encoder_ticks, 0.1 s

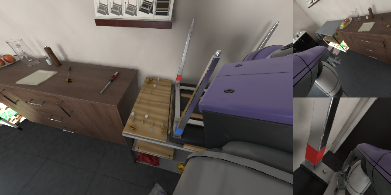R joints 92 109 -117 54 89 -54 103, -13 -818 99, 2 -3 -100, -83 -56 0, 9, tips 18 30 106, 18 63 109, 7 45 64, -10 43 57. L joints 26 125 38 76 117 -89 8, 435 408 590, 0 0 -100, -100 0 0, 96, tips 15 12 123, 21 -106 124, 4 -106 125, -13 -107 122. Torso joints 395. Base. Head -50 45. Camera 150 -62 534, 45 -54 -71, -77 -64 0
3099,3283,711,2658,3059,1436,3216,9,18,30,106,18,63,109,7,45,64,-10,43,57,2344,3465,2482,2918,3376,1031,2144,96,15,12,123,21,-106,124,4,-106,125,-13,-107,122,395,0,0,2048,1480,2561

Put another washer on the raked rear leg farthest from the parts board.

3104,3278,701,2651,3065,1440,3214,0,17,32,105,19,58,106,7,45,64,-10,42,58,2344,3465,2482,2918,3376,1031,2145,96,15,12,123,21,-106,124,4,-106,125,-13,-107,122,395,0,0,2048,1480,2561
